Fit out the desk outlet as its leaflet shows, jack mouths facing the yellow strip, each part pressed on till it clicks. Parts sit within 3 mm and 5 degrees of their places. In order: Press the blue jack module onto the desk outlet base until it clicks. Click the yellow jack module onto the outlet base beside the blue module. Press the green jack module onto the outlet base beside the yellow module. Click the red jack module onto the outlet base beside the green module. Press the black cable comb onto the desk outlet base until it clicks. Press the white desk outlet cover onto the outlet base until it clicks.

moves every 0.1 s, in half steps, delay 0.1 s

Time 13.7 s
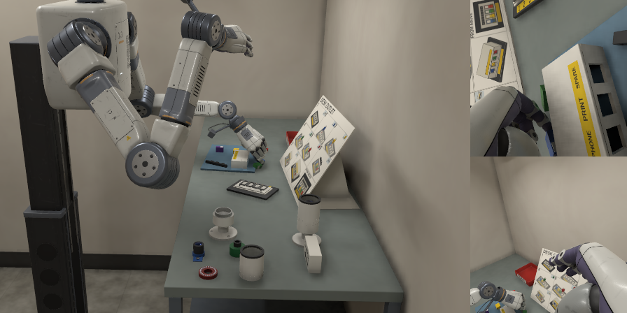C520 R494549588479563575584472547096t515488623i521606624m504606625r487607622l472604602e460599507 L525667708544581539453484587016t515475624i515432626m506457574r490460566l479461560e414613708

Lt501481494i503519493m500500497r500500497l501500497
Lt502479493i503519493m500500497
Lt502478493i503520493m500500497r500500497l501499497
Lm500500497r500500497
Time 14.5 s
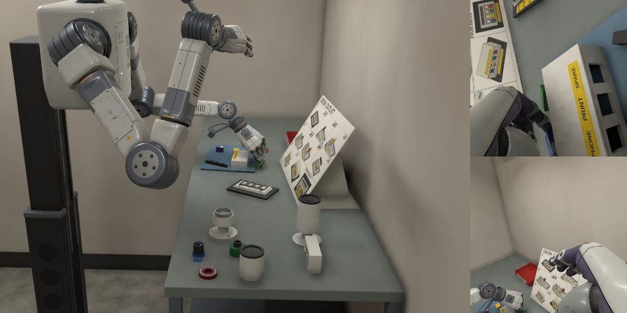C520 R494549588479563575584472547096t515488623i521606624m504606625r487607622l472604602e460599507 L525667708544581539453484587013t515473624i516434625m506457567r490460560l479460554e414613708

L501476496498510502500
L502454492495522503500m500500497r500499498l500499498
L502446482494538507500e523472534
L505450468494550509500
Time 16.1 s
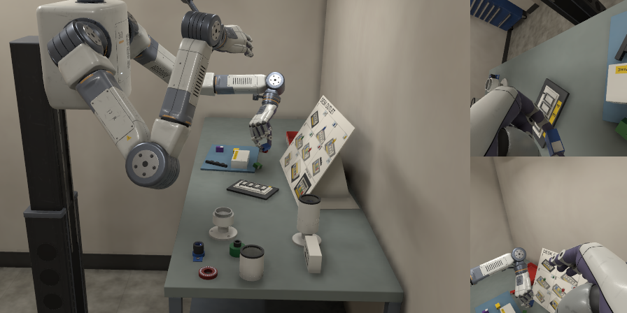C520 R494549588479563575584472547096t515488623i521606624m504606625r487607622l472604602e460599507 L528643680525595480579492561014t515473624i516434625m506455562r490458556l478458551e457595709

L504492464514556511500e567444476
L504494466516556510500e562446471
L503496468519556506500e557448468
L501498467520556504500e553450467
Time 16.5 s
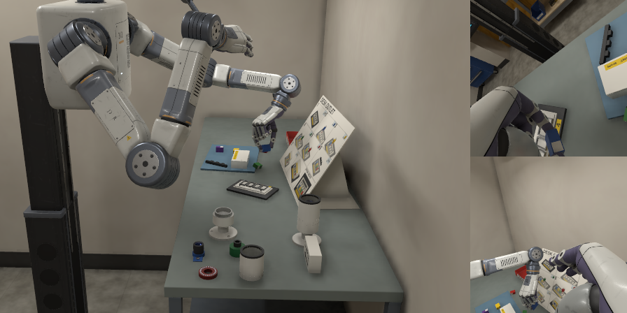C520 R494549588479563575584472547096t515488623i521606624m504606625r487607622l472604602e460599507 L528642673510598483597494523014t515473624i516434625m506455562r490458556l478458551e471584703

L499500467520556502500e544454467
L499502467520554502500e541456464
L499504469521554499500e536456467
L498506471521554497500e532456468
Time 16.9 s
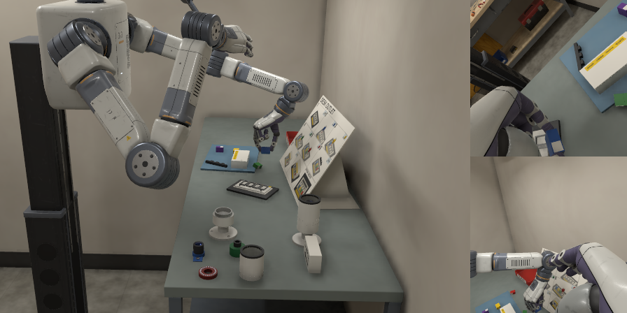C520 R494549588479563575584472547096t515488623i521606624m504606625r487607622l472604602e460599507 L528642666505600495598495482014t515473624i516434625m506455562r490458556l478458551e480574696

L496506472522554495500e525466471
L496506470520554492500e520466474
L494508472519554490500e515472481
L494508472519556488500e513480480
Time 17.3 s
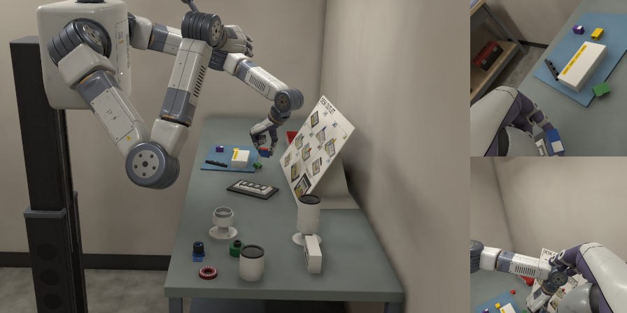C520 R494549588479563575584472547096t515488623i521606624m504606625r487607622l472604602e460599507 L528643661511599507583495444014t515473624i516434625m506455562r490458556l478458551e486566690

L494508474518556486500e512474484
L494508474516554485500e512474484
L493510476514554483500e509480488
L493510476510554482500
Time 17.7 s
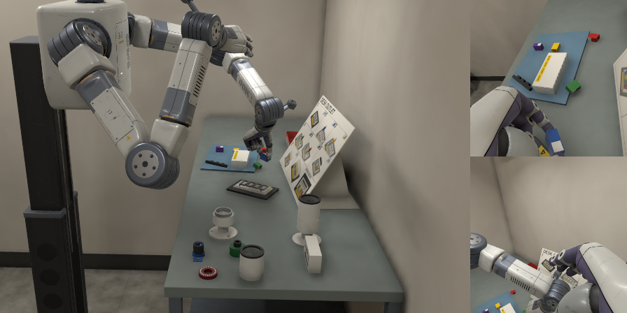C520 R494549588479563575584472547096t515488623i521606624m504606625r487607622l472604602e460599507 L527645656526596513553497415014t515473624i516434625m506455562r490458556l478458551e489560686

L493510476509554479500
L495510478507554479500
L495510478505554479500
L494510480503554478500
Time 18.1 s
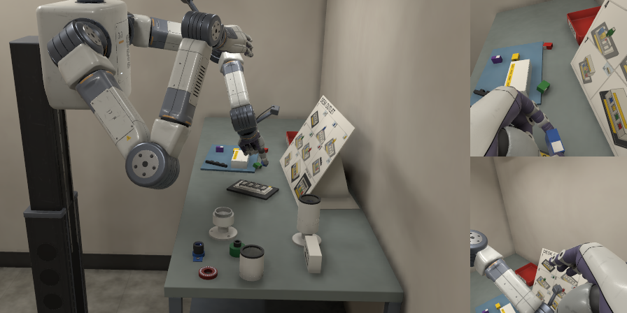C520 R494549588479563575584472547096t515488623i521606624m504606625r487607622l472604602e460599507 L526647650543590504515497401014t515473624i516434625m506455562r490458556l478458551e489558685

L492510480501554478500
L494512480499554477500e491506521
L496516481497554477500
L498524483495552478500
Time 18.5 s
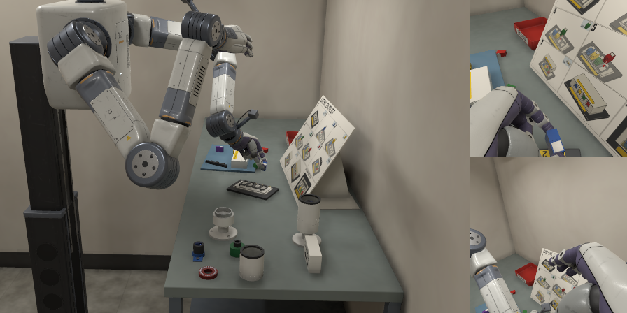C520 R494549588479563575584472547096t515488623i521606624m504606625r487607622l472604602e460599507 L526649645555582484475498403014t515473624i516434625m506455562r490458556l478458551e488558688

L497532485495540485500
L498534491496524491500
L501522496497512495500
hold
